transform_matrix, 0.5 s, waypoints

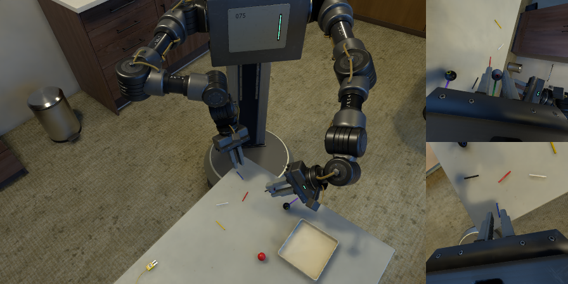R 529 -116 58, 36 19 -91, 47 -88 0, 16. L 669 -27 100, -22 -76 -61, -43 -49 76, 22. Camera 1158 -176 868, -67 -2 -74, 5 100 -7
right matrix: 0.806 0.469 0.360 0.529 0.428 -0.883 0.193 -0.116 0.409 -0.002 -0.913 0.058; gripper: 0.016
left matrix: 0.873 -0.434 -0.222 0.669 -0.434 -0.486 -0.758 -0.027 0.221 0.759 -0.613 0.100; gripper: 0.022

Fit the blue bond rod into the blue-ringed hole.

right matrix: 0.803 0.477 0.356 0.530 0.435 -0.879 0.196 -0.115 0.407 -0.003 -0.913 0.014
left matrix: 0.874 -0.433 -0.222 0.669 -0.434 -0.486 -0.759 -0.027 0.221 0.759 -0.613 0.100; gripper: 0.000
